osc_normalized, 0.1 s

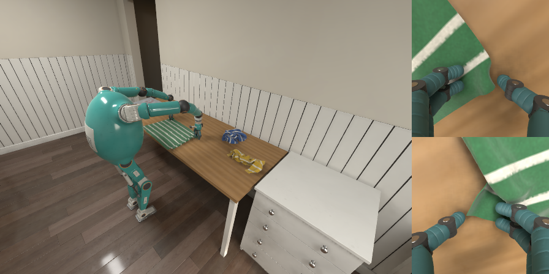R 560 -276 817, 0 0 -100, 35 94 0, 39, tips 0 -29 145, 12 28 146, -12 28 146. L 619 211 817, 1 -2 -100, 71 70 -1, 43, tips 0 31 146, 12 -29 146, -12 -29 147. Base. Camera -407 -1263 1666, 63 58 -52, 70 -72 5

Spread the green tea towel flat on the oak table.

[0.000, 0.001, 0.004, 0.000, 0.000, 0.000, 0.44, 0.000, 0.024, -0.004, 0.000, -0.014, -0.005, 0.000, -0.019, -0.008, 0.002, -0.001, 0.002, 0.000, 0.000, 0.000, 0.39, 0.000, -0.022, -0.006, 0.000, 0.020, -0.007, 0.000, 0.020, -0.005, 0.000, 0.000, 0.000]
